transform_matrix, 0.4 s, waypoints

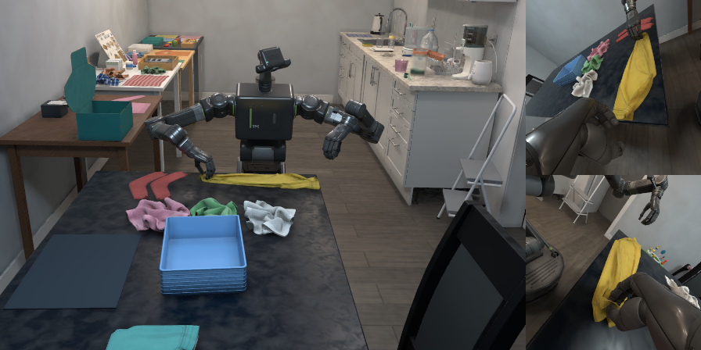R 473 -261 780, 0 9 -100, 2 100 9, 1, tips 17 44 121, 21 60 125, 4 60 125, -13 56 122, -27 58 110. L 468 289 882, 0 0 -100, -57 82 0, 31, tips 15 -24 124, 21 -70 126, 4 -70 125, -13 -71 122, -28 -72 109. Base. Camera 2601 -64 1632, -93 2 -37, 2 100 2
right matrix: -1.000 0.016 0.001 0.473 0.016 0.996 0.086 -0.261 0.000 0.086 -0.996 0.780; gripper: 0.001; thumb: 0.017 0.044 0.121; index: 0.021 0.060 0.125; middle: 0.004 0.060 0.125; ring: -0.013 0.056 0.122; little: -0.027 0.058 0.110
left matrix: -0.819 -0.574 0.000 0.468 -0.574 0.819 0.003 0.289 -0.002 0.003 -1.000 0.882; gripper: 0.031; thumb: 0.015 -0.024 0.124; index: 0.021 -0.070 0.126; middle: 0.004 -0.070 0.125; ring: -0.013 -0.071 0.122; little: -0.028 -0.072 0.109
base: 0.000 0.000 0.000

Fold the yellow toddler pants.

right matrix: -1.000 0.017 -0.007 0.473 0.017 0.999 0.028 -0.233 0.007 0.028 -1.000 0.816; gripper: 0.000; thumb: 0.017 0.056 0.116; index: 0.021 0.049 0.121; middle: 0.004 0.055 0.123; little: -0.027 0.057 0.110
left matrix: -0.819 -0.574 0.000 0.468 -0.574 0.819 0.004 0.289 -0.002 0.003 -1.000 0.882; little: -0.028 -0.073 0.109
